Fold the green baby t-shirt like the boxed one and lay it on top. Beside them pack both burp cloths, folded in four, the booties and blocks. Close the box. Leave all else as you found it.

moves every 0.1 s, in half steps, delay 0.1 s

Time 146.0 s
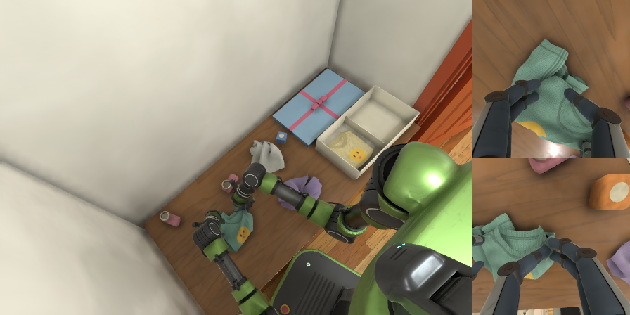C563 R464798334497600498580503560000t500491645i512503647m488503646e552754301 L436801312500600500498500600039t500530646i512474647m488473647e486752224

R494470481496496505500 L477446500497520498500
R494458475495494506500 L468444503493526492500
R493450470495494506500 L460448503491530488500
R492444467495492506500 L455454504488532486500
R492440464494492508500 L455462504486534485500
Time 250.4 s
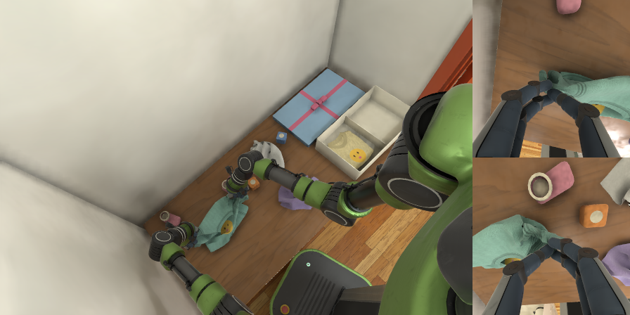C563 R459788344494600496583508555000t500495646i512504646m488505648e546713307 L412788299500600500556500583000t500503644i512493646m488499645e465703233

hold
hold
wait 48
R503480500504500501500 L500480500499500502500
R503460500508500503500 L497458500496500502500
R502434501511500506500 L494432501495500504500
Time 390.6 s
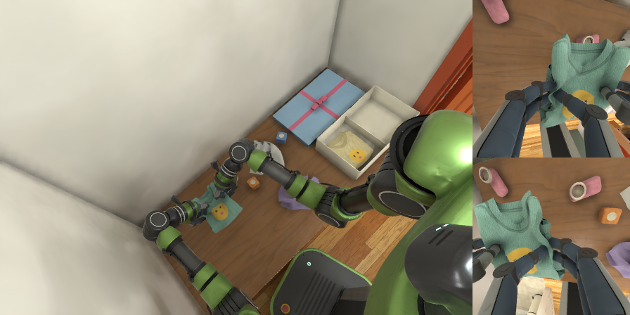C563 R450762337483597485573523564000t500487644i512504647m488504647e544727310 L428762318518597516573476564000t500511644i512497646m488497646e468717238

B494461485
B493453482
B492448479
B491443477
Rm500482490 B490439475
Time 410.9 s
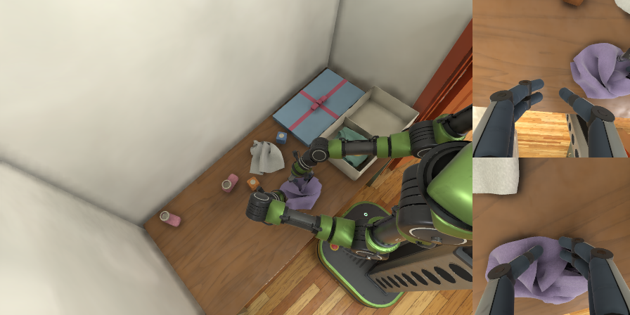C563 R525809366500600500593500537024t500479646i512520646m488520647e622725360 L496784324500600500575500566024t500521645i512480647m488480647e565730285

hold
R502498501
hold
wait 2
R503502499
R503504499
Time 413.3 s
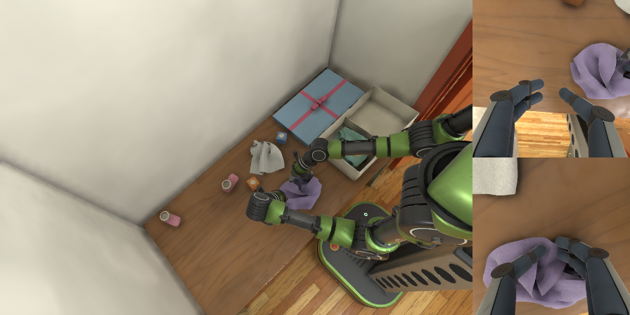C563 R525811366500600500593500537014t500484645i512514646m488515646e621725360 L496784324500600500575500567024t500521645i512480647m488480647e565730285

R510506502t500504500i500495500m500496500
Ri500495500m500496500
R508508501t500503501i500495500m500496501
Rt500503501i500495500m500496501
Rt500504501i500495500m500496501
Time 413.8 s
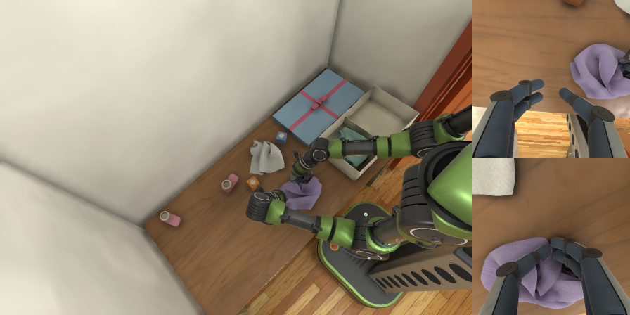C563 R526811367500600500593500537001t500490645i512507647m488509646e622725360 L496784324500600500575500566024t500521645i512480647m488480647e565730285

R506508500t500504500i500495500m500495500
Rt500499500i500495500m500495500
R507508498t500499500m500494500
Rt500509496i500492496m500494497
Rt500518491i500487492m500489493
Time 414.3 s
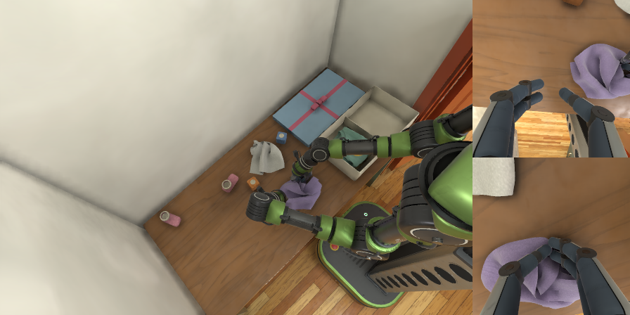C563 R526811367500600500593500537000t500491646i512504648m488504647e622725360 L496784324500600500575500566024t500521645i512480647m488480647e565730285

R504506500t500525486i500482489m500484490
hold
hold
Rt500522488
hold
R506498500
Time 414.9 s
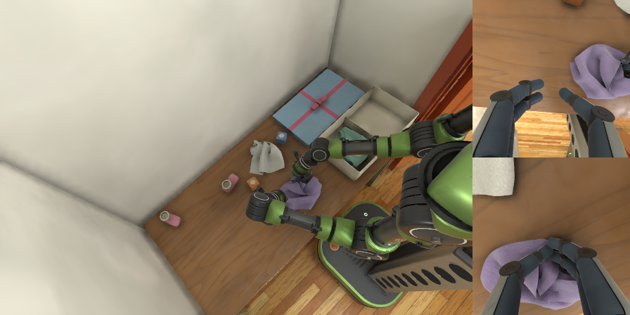C563 R526811367500600500593500537000t500494644i512503646m488503646e622725360 L496784324500600500575500567024t500521645i512480647m488480647e565730285

R509488504
R514472509
R517456517
R524448522500498500500
R526446527500494500500
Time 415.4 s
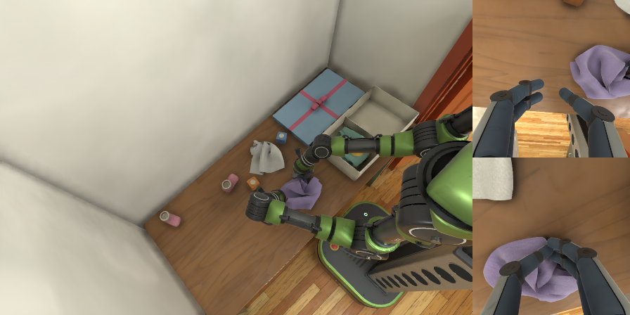C563 R528806369500600500593500537000t500494644i512503646m488503646e625726360 L496784324500600500575500566024t500521645i512480647m488480647e565730285

R532450529500492500500
R532452534500490500500
R535458533500492500500
R532462534500492500500
R530470528500494500500
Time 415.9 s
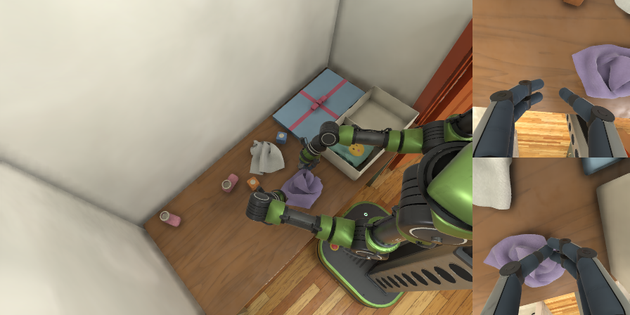C563 R534796375500600500591500542000t500494644i512503646m488503646e632728361 L496784324500600500575500567024t500521645i512480647m488480647e565730285

R526476523500494500500
R518486515
R510492508
hold
hold
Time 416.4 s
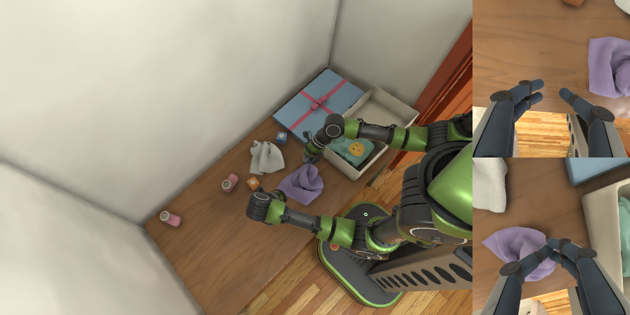C563 R538792379500600500589500545000t500494644i512503646m488503646e636728361 L496784324500600500575500567024t500521645i512480647m488480647e565730285

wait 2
L506502517500498500500
L512506537500496500500
L517512562500494500500
L521520579500492500500
L524528588502492501500
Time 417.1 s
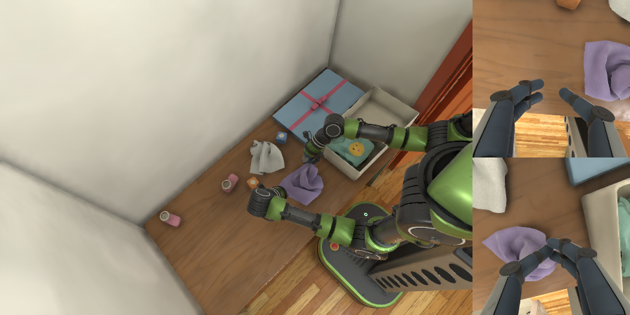C563 R538792379500600500589500545000t500494644i512503646m488503646e636728361 L497785330501600500573500568024t500521645i512480647m488480647e564730285

L524536588502490501500
L523542586502490501500
L522546581502490501500
L521550574502492501500
L519550563
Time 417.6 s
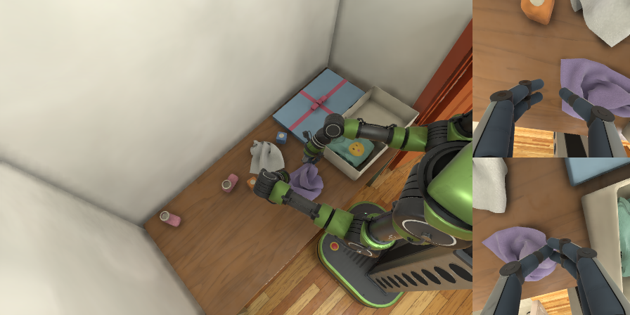C563 R538792379500600500589500545000t500494644i512503646m488503646e636728361 L502793348501600500569500573024t500521645i512480647m488480647e562730288

L514546548502496501500
L511538534
L507534520500498500500
L505536508
L504538501
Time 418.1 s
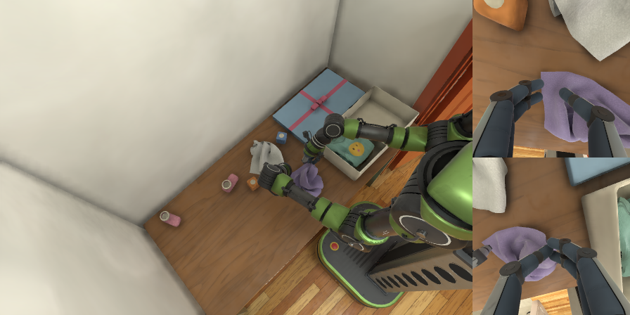C563 R538792380500600500589500545000t500494644i512503646m488503646e636728361 L505803359500600500566500575024t500521645i512480647m488480647e558729292

L502538501
L503526499
hold
hold
hold
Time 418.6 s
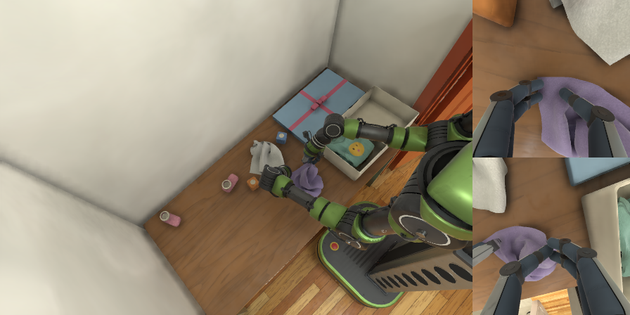C563 R538792379500600500589500545000t500494644i512503646m488503646e636728361 L505810359501600500566500575024t500521645i512480647m488480647e557729293

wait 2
L502502501
hold
L502504501
hold
L503502499
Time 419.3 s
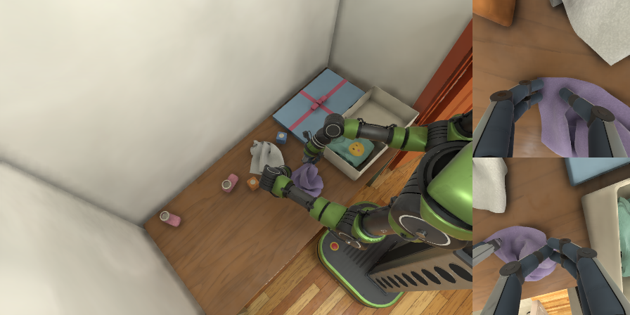C563 R538792379500600500589500545000t500494644i512503646m488503646e636728361 L505810359501600500566500575024t500521645i512480647m488480647e557729293

L501502498
L501504498
hold
Li500499500
hold
Li500499500
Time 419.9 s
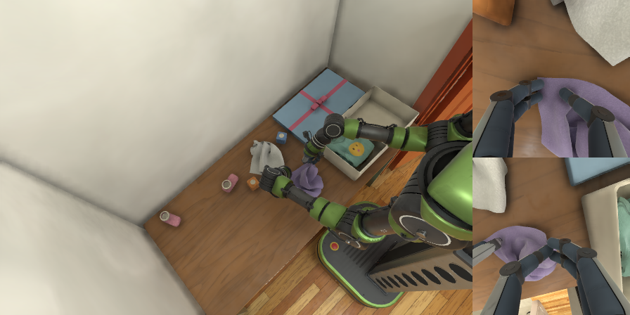C563 R538792379500600500589500545000t500494644i512503646m488503646e636728361 L505811359501600500566500575024t500521645i512480646m488480647e557729293

hold
Li500499500
hold
Lt500495500i500505500m500505500
L501502498
L501504498t500495500m500505500
Lt500495500i500505500m500505500
Lt500495500i500504500m500505500
L503506499t500496500i500504500m500505500
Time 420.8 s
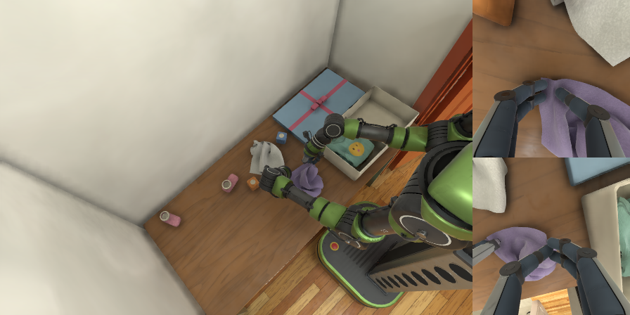C563 R538792379500600500589500545000t500494644i512503646m488503646e636728361 L505811359500600500566500575011t500514645i512487646m488486647e556729294

Lt500496500i500504500m500505500
L503504499t500496500i500504500m500505500
Lt500496500i500504500m500505500
Lt500496500i500504500m500505500
Lt500496500i500504500m500505500
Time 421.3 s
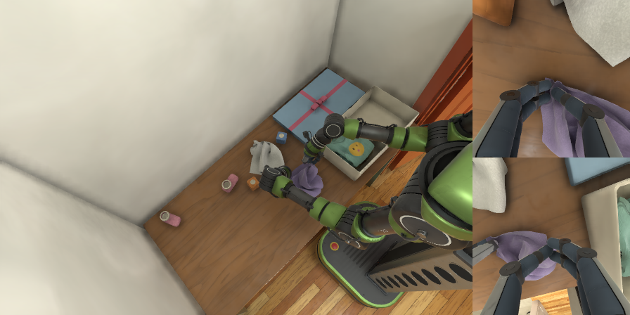C563 R538792379500600500589500545000t500494644i512503646m488503646e636728361 L505811359500600500566500575000t500508645i512492646m488492647e556729294

Lt500501500i500505500m500505500
Lm500501500
Li500506499
Lt500496498i500503498m500504498
Lt500487494i500509495m500511495
Lt500479489i500515492m500517492
Lt500477488i500517491m500518491
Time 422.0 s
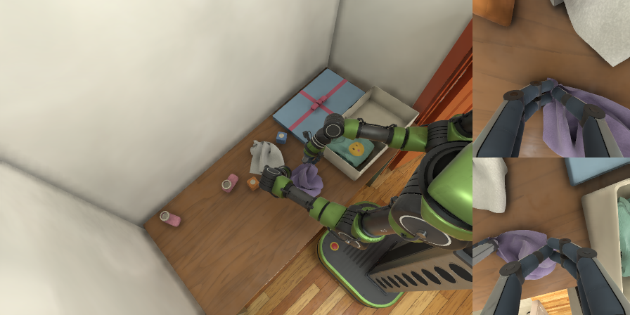C563 R538792379500600500589500545000t500494644i512503646m488503646e636728361 L505811359500600500566500575000t500509645i512496646m488496646e556729294

R503500499 L501504496
Lt500478488
hold
L501504496
L500506496
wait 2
L501504496
hold
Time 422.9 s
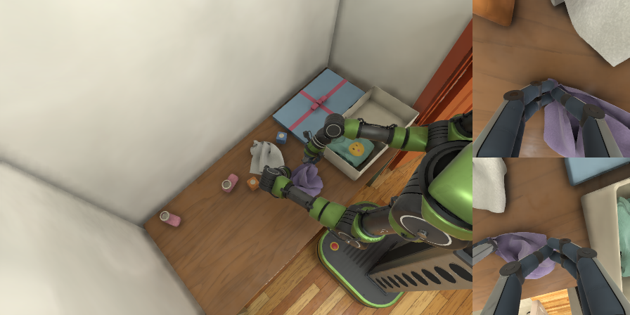C563 R538793379500600500589500545000t500494644i512503646m488503646e636728361 L505811359501600500566499575000t500508644i512496646m488496646e556729294

hold
L501506496
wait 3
R498494499 L501492496
R494488500 L500478496
R489482500 L496456494
R487478499500498500500 L495440492
R489478500500496500500 L492432488500498500500
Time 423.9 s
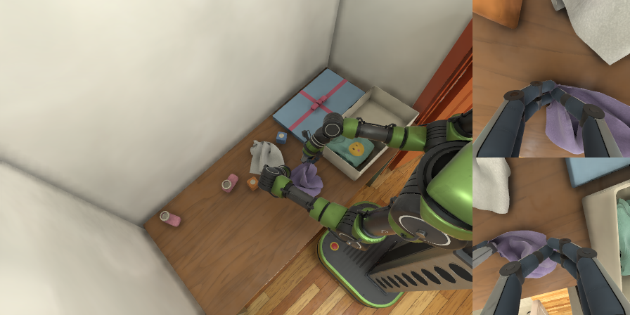C563 R537791380500600500589500545000t500494644i512503646m488503646e635728361 L504807358501600500566500575000t500508644i512496646m488496646e557729293

R489478500500494500500 L490430486500496500500
R489480500500492500500 L488430480500494500500
R491482501500492500500 L485434477500494500500
R493484502500492500500 L484440475500494500500
R496486500500492500500 L484446475
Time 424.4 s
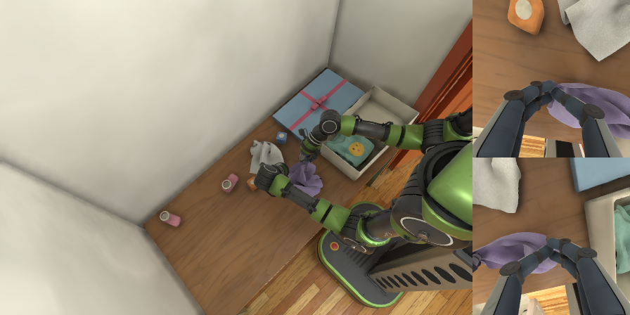C563 R534787380500600500587500549000t500494644i512503646m488503646e632728362 L501792354500600500564499577000t500508644i512496646m488496646e559729290

R498490499500494500500 L487456478
R498492499500496500500 L492468482500498500500
L495482490
R502498501500498500500
L501496498
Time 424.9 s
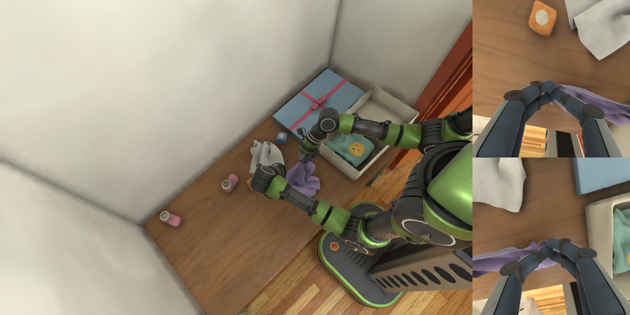C563 R533785380500600500585500552000t500494644i512503646m488503646e630727362 L499785351501600501562499578000t500508644i512496646m488496646e560729289

hold
hold
R503498499
R503494499 L503494499
R503484499e497484501 L503484499e499484502
R502468501e497466501 L502466501e499466502
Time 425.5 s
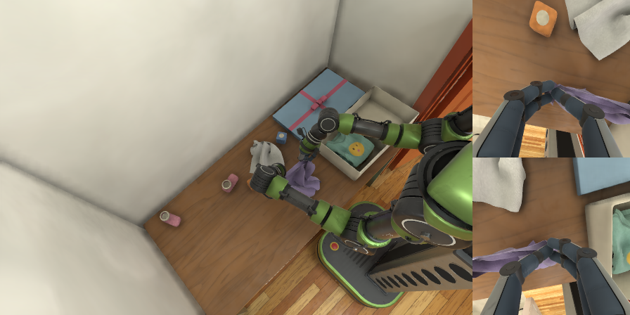C563 R533785380500600500585500553000t500494644i512503646m488503646e630727363 L499785351501600500562499578000t500508644i512496646m488496646e560729289

R500448500e497450501 L502450501e497452501
R503436499e497446501 L502436501e497448501
R503434499e498448499 L503434499e499448502
R503442499e500448500 L503440499e499448502
R503446499e497448501 L503446499e499448502
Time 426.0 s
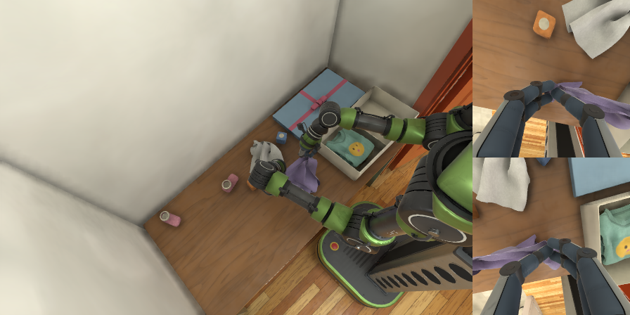C563 R533774380500600500585500553000t500494644i512503646m488503646e631718362 L498774351500600501562499578000t500508644i512496646m488496646e560721289

R502448501e497448501 L503448499e499448502
R502448501e497448501 L503448499e497448501
R502450501e497448501 L503450499e499448502
R503458499e498448499 L503458499e499448502
R503472499e498460499 L503472499e499460502
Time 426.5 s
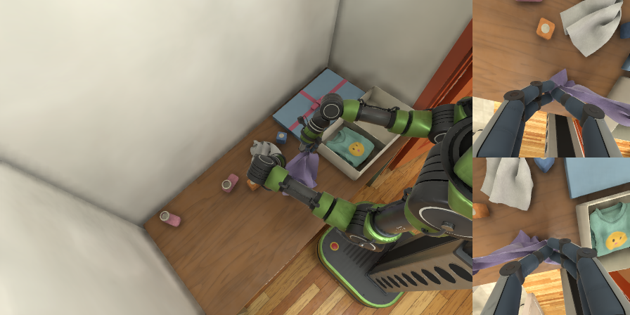C563 R533763380500600500585500553000t500494644i512503646m488503646e630707363 L499763351501600500562499578000t500508644i512496646m488496646e560709289

hold
hold
hold
hold
hold
R503498499
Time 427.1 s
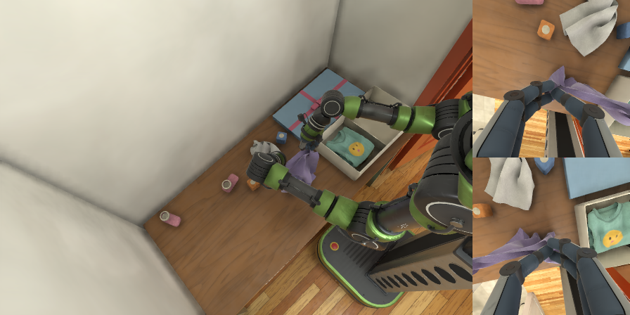C563 R533760380500600500585500553000t500494644i512503646m488503646e630702363 L499760351501600500562499578000t500508644i512496646m488496646e560705289

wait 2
R502484501505500504500 L499484502503500503500
R500466504508500507500 L499466504506500507500
R497444507513500511500 L496444505512500513500
R496428509516500515500 L496430505516500515500
R496420511518500515500 L496422505517500517500
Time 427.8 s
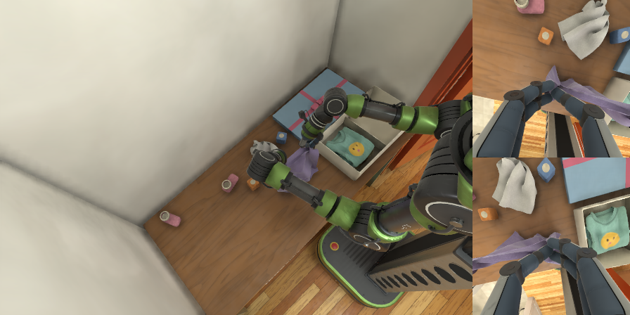C563 R532754381496600505585501553000t500494644i512502646m488503646e632703362 L498754351496600505562499578000t500508644i512496646m488496646e561705288

R496418511518500515500 L493418506517500517500
R496422511518500515500 L493422506517500517500
R496430511516500515500 L493430506516500515500
R498442510513500511500 L496444505513500511500
R500456506510500508500 L497456503510498508500
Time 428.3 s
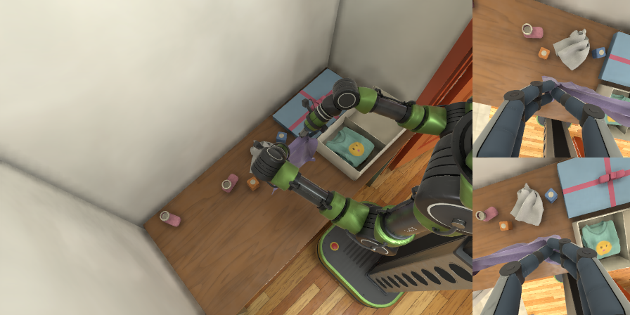C563 R531738384484597518585504553000t500494644i512502646m488503646e635703360 L496738353484597517563496578000t500508644i512497646m488496646e565705286

R501474503i500483491 L499474502
R502488501503500503500
hold
R502498501 L503498499
hold
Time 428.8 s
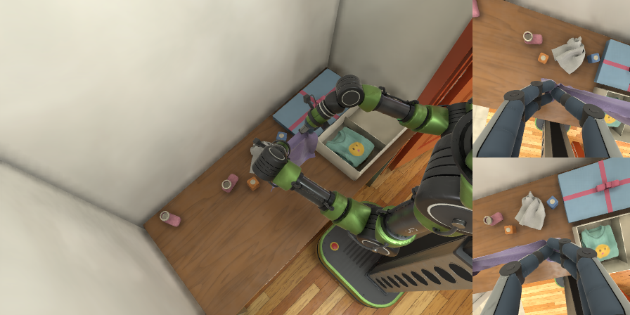C563 R530733385481596521585505553000t500494644i512502646m488503646e636704360 L495733354482596520562495578000t500508644i512497646m488496646e565705285

hold
hold
hold
hold
hold
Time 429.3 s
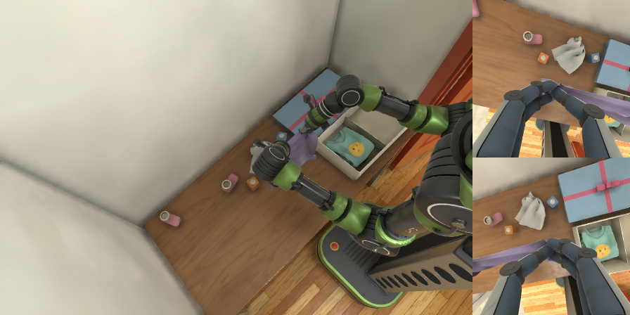C563 R530733385481596521585505553000t500494644i512502646m488503646e636704360 L495733354482596520562495578000t500508644i512497646m488496646e565705285

hold
hold
hold
hold
hold
R495504509 L493504508
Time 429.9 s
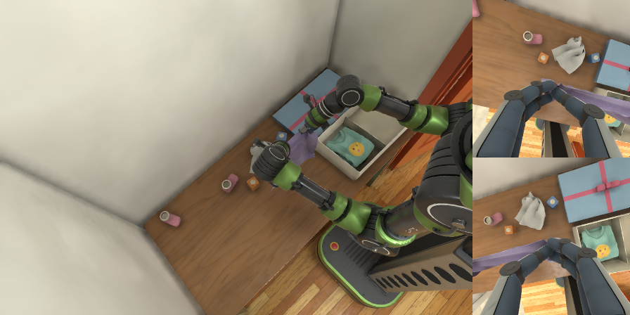C563 R530733385481596521585505553000t500494644i512502646m488503646e636704360 L495733354482596520562495578000t500508644i512497646m488496646e565705285

R487510518 L485510518
R476522529 L474522529
R472532534 L470532534
R473544532 L473544531
R481554523 L480552524
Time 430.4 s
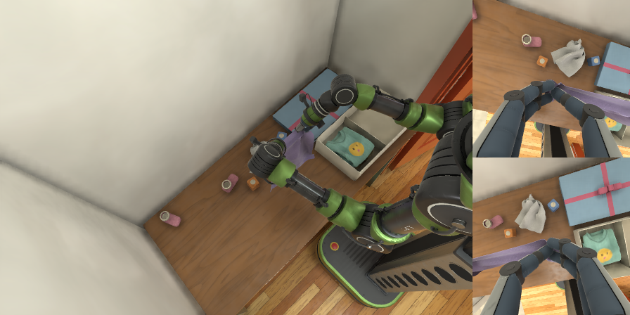C563 R526738390482596521585505553000t500494644i512502646m488503646e631702362 L491738359482596520562495578000t500508644i512497646m488496646e561705289

R492562510 L492560510
R505564498 L504562495
R519558484500500500500 L518558481499500502500
R530550471498500499500 L528550470498500499500
R536540462497500497500 L538540461
